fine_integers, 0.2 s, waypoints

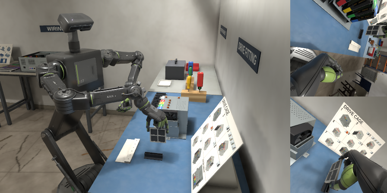R 619 -59 133, 1 1 -100, 94 35 1, 52, tips 15 2 124, 15 93 127, 6 45 63, -10 42 56, -22 42 51. L 257 96 112, -1 -100 4, -53 4 85, 0, tips 15 -44 124, 21 -54 126, 4 -51 125, -13 -51 121, -28 -53 109. Base. Camera 1088 -865 676, -52 77 -37, 84 55 -3
61859,-5944,13339,-17946,-25775,-206,5189,1524,189,12430,1530,9296,12664,637,4458,6281,-985,4212,5615,-2187,4167,5114,25740,9607,11177,14791,-4388,4364,0,1482,-4409,12419,2110,-5419,12584,440,-5061,12540,-1278,-5076,12145,-2773,-5293,10934,0,0,0

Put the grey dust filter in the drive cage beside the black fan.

61089,2564,17099,-17948,-25775,-244,3692,1582,1600,12435,1549,8302,12802,637,4460,6272,-996,4193,5619,-2136,4131,5113,25733,9600,11175,14882,-4391,4299,0,1401,-4706,12297,2110,-5110,12468,450,-4958,12491,-1278,-5071,12147,-2770,-5315,10934,8,-41,-5
